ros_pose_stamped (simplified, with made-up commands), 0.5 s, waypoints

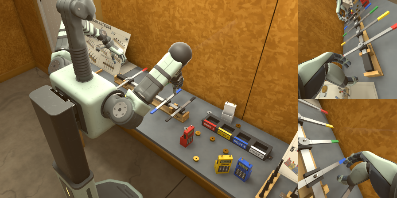R 551 -79 121, 1 1 -100, 92 39 2, 34, tips 12 16 104, 20 63 105, 5 63 105, -8 34 55. L 520 362 130, 0 0 -100, -50 86 0, 35, tips 13 -16 104, 20 -63 105, 6 -64 106, -8 -34 56. Base. Camera -376 -761 1031, 55 53 -65, 68 -73 -2
right_pose: {position: {x: 0.5505, y: -0.0785, z: 0.1213}, orientation: {x: 0.550, y: 0.835, z: 0.008, w: 0.003}}
right_gripper: {position: 0.0337}
right_thumb: {thumb_x: 0.0125, thumb_y: 0.0164, thumb_z: 0.1043}
right_index: {index_x: 0.0204, index_y: 0.0625, index_z: 0.1053}
right_middle: {middle_x: 0.0048, middle_y: 0.0628, middle_z: 0.1047}
right_ring: {ring_x: -0.0081, ring_y: 0.0335, ring_z: 0.0552}
left_pose: {position: {x: 0.5201, y: 0.3617, z: 0.1303}, orientation: {x: 0.261, y: -0.965, z: -0.001, w: 0.001}}
left_gripper: {position: 0.0352}
left_thumb: {thumb_x: 0.0126, thumb_y: -0.0156, thumb_z: 0.1043}
left_index: {index_x: 0.0196, index_y: -0.0632, index_z: 0.1051}
left_middle: {middle_x: 0.0056, middle_y: -0.0636, middle_z: 0.1055}
left_ring: {ring_x: -0.0084, ring_y: -0.0341, ring_z: 0.0557}
base: {forward: 0.0000, left: 0.0000, turn_left: 0.000}

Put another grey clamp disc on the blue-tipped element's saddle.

right_pose: {position: {x: 0.5997, y: -0.1900, z: 0.1104}, orientation: {x: 0.797, y: 0.604, z: 0.003, w: 0.003}}
right_gripper: {position: 0.0334}
right_thumb: {thumb_x: 0.0123, thumb_y: 0.0162, thumb_z: 0.1042}
right_index: {index_x: 0.0205, index_y: 0.0622, index_z: 0.1052}
right_middle: {middle_x: 0.0058, middle_y: 0.0618, middle_z: 0.1047}
right_ring: {ring_x: -0.0082, ring_y: 0.0336, ring_z: 0.0551}
left_pose: {position: {x: 0.5197, y: 0.3627, z: 0.1300}, orientation: {x: 0.261, y: -0.965, z: -0.001, w: 0.001}}
left_gripper: {position: 0.0351}
left_thumb: {thumb_x: 0.0128, thumb_y: -0.0162, thumb_z: 0.1044}
left_index: {index_x: 0.0196, index_y: -0.0629, index_z: 0.1055}
left_ring: {ring_x: -0.0083, ring_y: -0.0341, ring_z: 0.0553}
base: {forward: 0.0001, left: 0.0000, turn_left: 0.000}
